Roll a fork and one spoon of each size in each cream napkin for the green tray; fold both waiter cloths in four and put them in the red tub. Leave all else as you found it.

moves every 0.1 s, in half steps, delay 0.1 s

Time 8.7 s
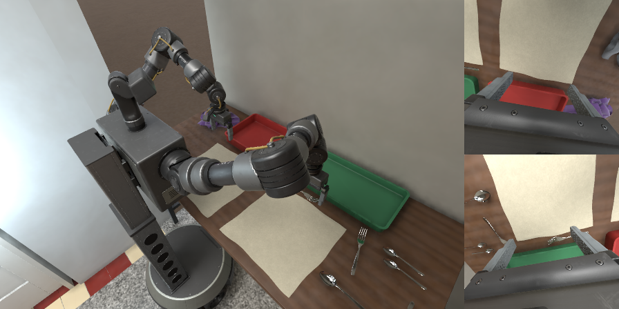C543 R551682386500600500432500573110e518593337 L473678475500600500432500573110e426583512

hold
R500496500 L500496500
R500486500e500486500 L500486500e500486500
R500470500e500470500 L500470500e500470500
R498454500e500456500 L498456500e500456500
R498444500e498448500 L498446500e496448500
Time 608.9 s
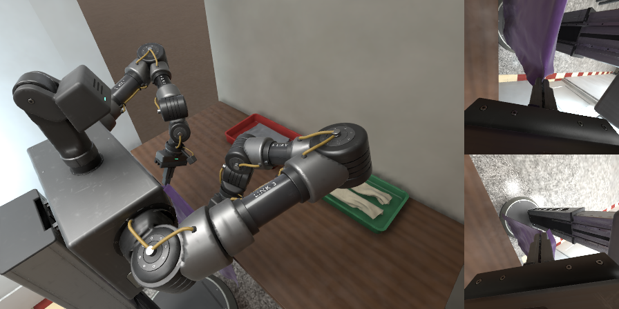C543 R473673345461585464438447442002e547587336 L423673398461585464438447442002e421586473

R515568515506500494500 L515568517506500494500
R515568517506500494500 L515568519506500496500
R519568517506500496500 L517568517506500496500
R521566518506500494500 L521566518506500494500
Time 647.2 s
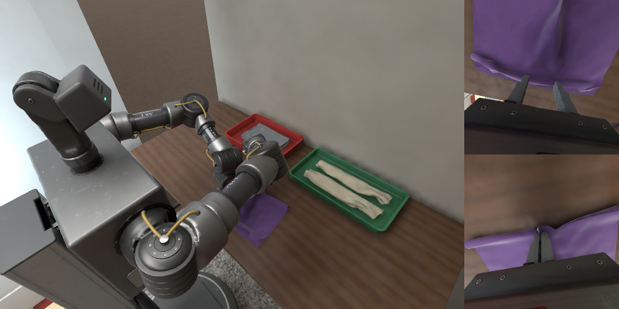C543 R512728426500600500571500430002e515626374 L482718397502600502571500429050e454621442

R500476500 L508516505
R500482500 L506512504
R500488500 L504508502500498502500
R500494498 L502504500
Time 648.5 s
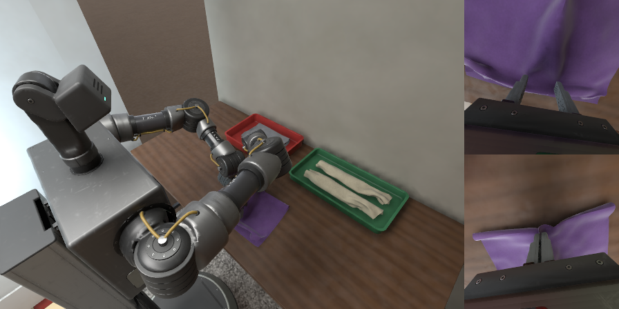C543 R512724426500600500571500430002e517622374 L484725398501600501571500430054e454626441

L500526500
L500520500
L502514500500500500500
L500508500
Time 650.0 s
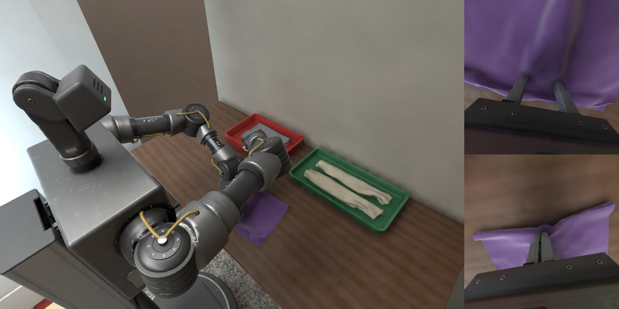C543 R512724426500600500571500430002e517622374 L485731398501600500571499430054e453631440

L500508500
hold
hold
hold
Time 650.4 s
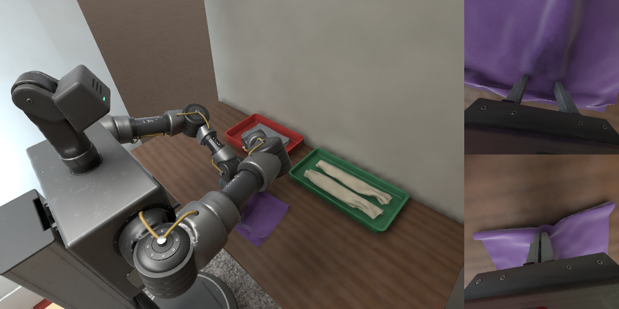C543 R512724426500600500571500430002e517622374 L485731398501600500571500429054e453631440

L500506500500500500490
L500506500500500500490
L500506500500500500490
hold
L498506500500500500503
hold
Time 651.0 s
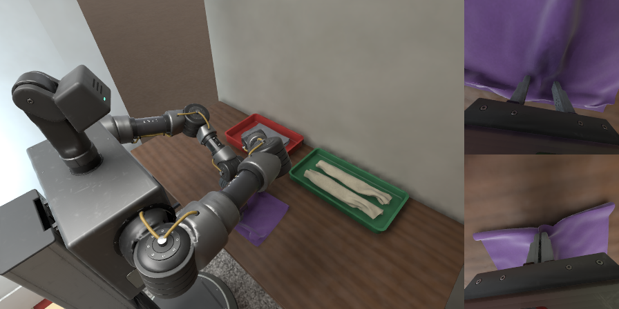C543 R512724426500600500571500430002e517622374 L485731398501600500571499429044e453631440

L498506500500500500494
L500506500500500500490
L500506500500500500490
hold
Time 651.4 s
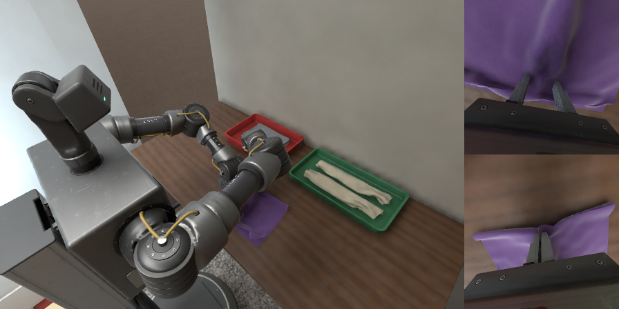C543 R512724426500600500571500430002e517622374 L485731398501600500571499429044e453631440

hold
hold
L498506500500500500493
hold
hold
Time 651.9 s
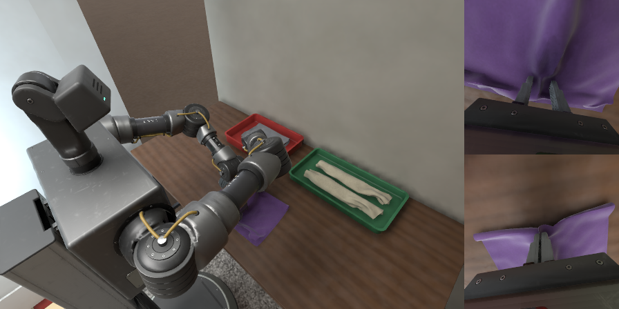C543 R512724426500600500571500430002e517622374 L485731398501600500571499430032e453631440

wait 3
L498506502500500500492
hold
hold
L500506500
hold
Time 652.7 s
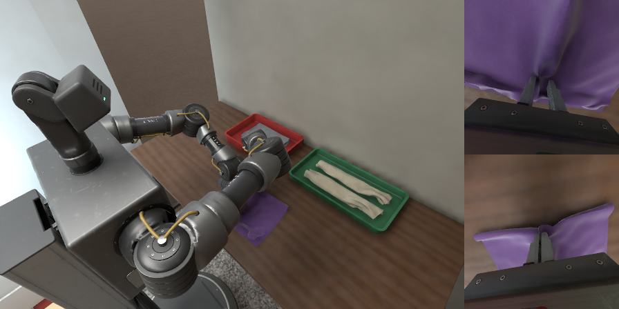C543 R512724426500600500571500430002e517622374 L485731398501600500571499430024e453631440

hold
L500506500500500500493
hold
hold
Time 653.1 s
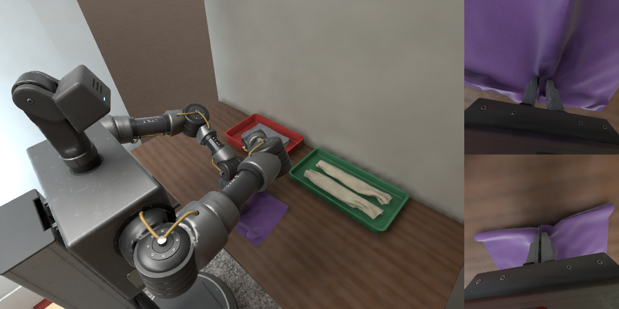C543 R512724426500600500571500430002e517622374 L485731398501600500571499430018e453631440

hold
L498506500500500500492
hold
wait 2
L500506500500500500494
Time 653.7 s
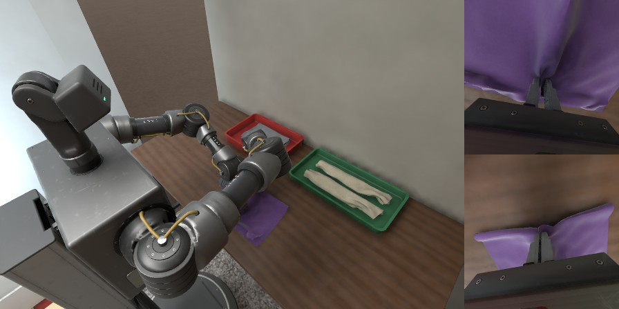C543 R512724426500600500571500430002e517622374 L485731398501600500571499430011e453631440

L500506500500500500494
hold
hold
hold
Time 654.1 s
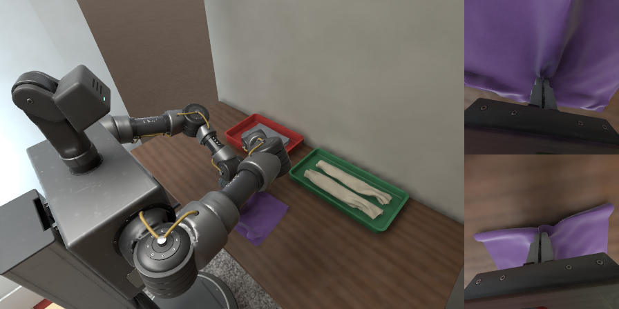C543 R512724426500600500571500430002e517622374 L485732398501600500571499430003e453631440

hold
hold
hold
hold
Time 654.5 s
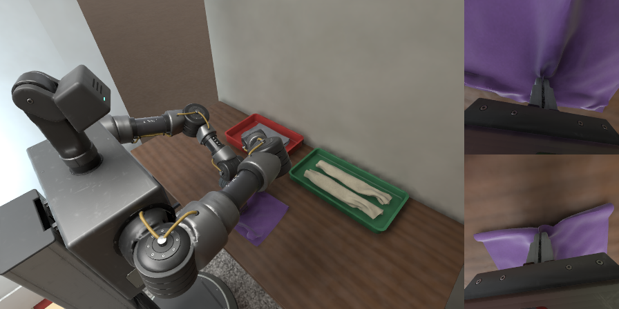C543 R512724426500600500571500430002e517622374 L485732398501600500571499430003e453631440

hold
hold
hold
hold
